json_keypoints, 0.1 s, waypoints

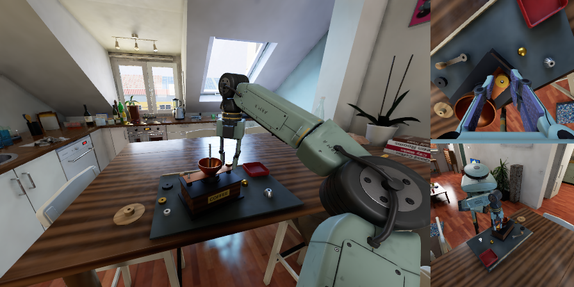R 705 76 129, 3 3 -100, -10 -99 -3, 32. Base. Head 13 19. Camera 247 21 352, 92 21 -32, 22 -97 0
{"arm": {"points": [701.8, 72.9, 249.0, 707.7, 102.3, 130.0, 702.8, 50.6, 128.3]}, "base": [0.0, 0.0, 0.000], "head": [0.226, 0.331]}

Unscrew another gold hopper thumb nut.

{"arm": {"points": [699.9, 76.0, 248.8, 721.6, 98.1, 129.9, 684.7, 61.6, 127.8]}, "base": [-0.1, 0.1, 0.000], "head": [0.218, 0.332]}
